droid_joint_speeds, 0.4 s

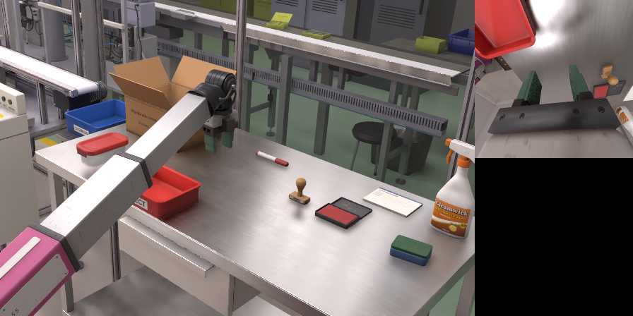R joints -8 110 244 247 0 -110 -77, 901 137 183, 0 -1 -100, 100 -9 0, 50. Camera -242 -923 866, 69 59 -42, 67 -74 4

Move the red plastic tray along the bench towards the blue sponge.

[-0.17, 0.01, -0.073, -0.073, 0.00, -0.01, 0.05, 0.46]
